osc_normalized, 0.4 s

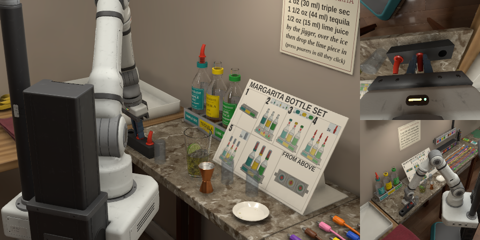R 491 82 59, 14 -10 -99, 61 79 0, 15. Base. Camera -1195 -640 865, 88 30 -38, 32 -95 0

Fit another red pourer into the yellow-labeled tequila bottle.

[0.031, -0.028, 0.236, 0.000, 0.000, 0.000, 0.99, 0.000, 0.000, 0.000]
